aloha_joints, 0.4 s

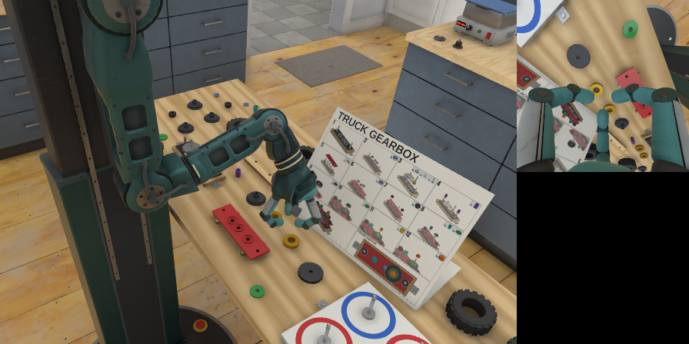R joints -82 -6 115 -34 -87 -125, 186 282 125, 0 0 -100, -93 -36 0, 29, tips 0 -23 136, 20 12 136, -19 11 136. Torso joints 811. Base. Camera 685 -235 836, -60 50 -63, 61 79 5
[-1.423, -0.101, 2.011, -0.595, -1.525, -2.175, 0.19, 0.000, -0.023, 0.136, 0.020, 0.012, 0.136, -0.019, 0.011, 0.136, 0.811, 0.000, 0.000, 0.000]

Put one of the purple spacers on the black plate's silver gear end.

[-1.418, -0.101, 2.010, -0.592, -1.522, -2.178, 0.19, 0.000, -0.022, 0.136, 0.019, 0.011, 0.136, -0.020, 0.011, 0.136, 0.811, -0.120, 0.000, 0.001]
